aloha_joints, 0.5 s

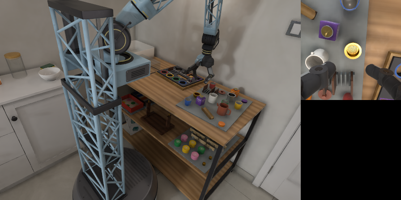R joints 36 44 26 116 -38 28 -74, 628 -148 942, 1 1 -100, -3 100 1, 52, tips 0 -39 175, 30 123 158, 0 36 178, -30 122 159. Torso joints 633. Base. Camera -413 -721 1499, 59 59 -55, 73 -68 5
[0.626, 0.768, 0.451, 2.016, -0.666, 0.491, -1.289, 0.34, 0.000, -0.039, 0.175, 0.030, 0.123, 0.158, 0.000, 0.036, 0.178, -0.030, 0.122, 0.159, 0.633, 0.000, 0.000, 0.000]

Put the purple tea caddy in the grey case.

[0.651, 0.814, 0.313, 2.071, -0.685, 0.350, -1.186, 0.34, 0.000, -0.039, 0.175, 0.030, 0.126, 0.157, 0.000, 0.037, 0.178, -0.030, 0.125, 0.156, 0.633, 0.000, 0.000, 0.000]
